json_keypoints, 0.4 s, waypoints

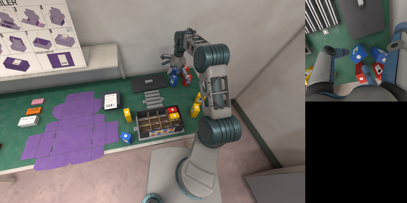R 680 88 122, -1 0 -100, 73 -68 -1, 56, tips 0 -38 157, 124 0 138, 0 37 157, -124 0 138. Base. Head 6 56. Camera 11 171 743, 56 6 -83, 11 -99 0
{"arm": {"points": [681.1, 88.2, 241.8, 651.8, 114.1, 122.1, 707.7, 62.2, 121.5], "thumb": [0.0, -37.9, 156.9], "index": [124.3, 0.0, 137.9], "middle": [0.0, 37.4, 157.1], "ring": [-124.0, 0.0, 138.1]}, "base": [0.0, 0.0, 0.000], "head": [0.113, 0.976]}

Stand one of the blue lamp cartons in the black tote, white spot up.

{"arm": {"points": [689.0, 89.6, 234.1, 660.5, 115.4, 114.1, 716.7, 63.2, 114.0], "index": [124.4, 0.0, 138.2], "middle": [0.0, 38.3, 157.1], "ring": [-123.8, 0.0, 138.6]}}
